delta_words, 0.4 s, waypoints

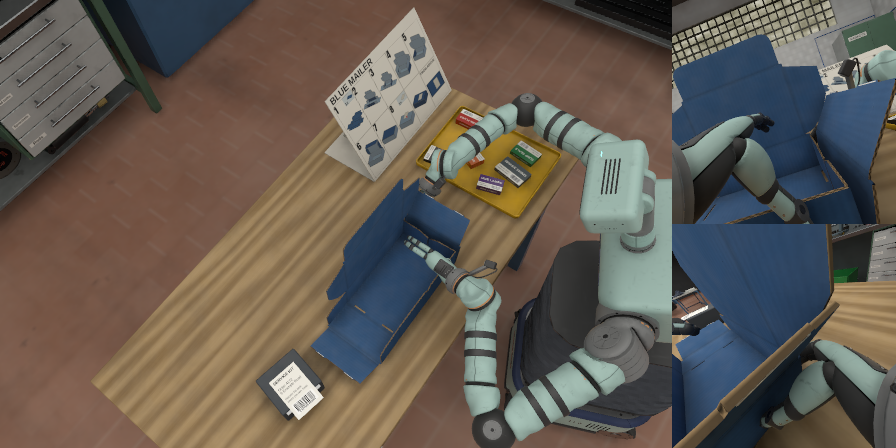R 67 1380 732, -1 52 -86, -96 24 15, 67, tips 6 2 105, 18 82 105, 3 82 105. L 108 1332 642, -18 72 67, 79 51 -34, 81, tips 9 31 89, 18 -110 90, 4 -110 91. Base. Camera 1423, -9 87 48, 99 10 0

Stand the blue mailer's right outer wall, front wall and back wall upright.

R left 1 down 1 ccw 3 close 15t507502501i500494501m500497500 L left 1 down 2 away 2 tipaway 0t505500500m500500500 B500500500
